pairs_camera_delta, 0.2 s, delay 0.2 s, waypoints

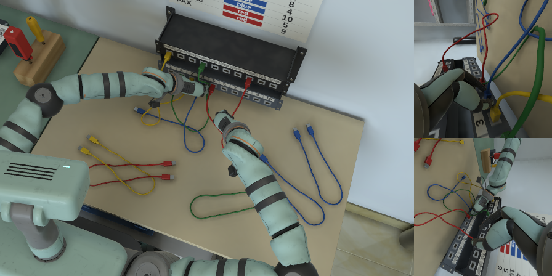R 71 -46 1100, 41 -15 90, -76 -59 25, 14, tips 13 21 105, 13 58 106, 5 37 62. L -20 -165 1307, 25 -29 93, -94 -29 16, 8, tips 13 -24 104, 13 -54 105, 5 -36 59. Base. Camera 1219, 3 -42 -91

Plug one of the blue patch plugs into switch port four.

R: position x=+0 y=+1 z=-1 rotation rx=+0.1 ry=+0.0 rz=+0.0 grip=-1 thumb thumb_x=+1 thumb_y=-1 thumb_z=+0 index index_x=+0 index_y=+0 index_z=+0 middle middle_x=+0 middle_y=+0 middle_z=+0 | L: position x=-9 y=+19 z=-31 rotation rx=+0.1 ry=-0.3 rz=+0.3 grip=+8 thumb thumb_x=+0 thumb_y=+4 thumb_z=+0 index index_x=-1 index_y=-7 index_z=+0 middle middle_x=+0 middle_y=+0 middle_z=+4 | base forward=+0 left=+0 turn_left=+0.0
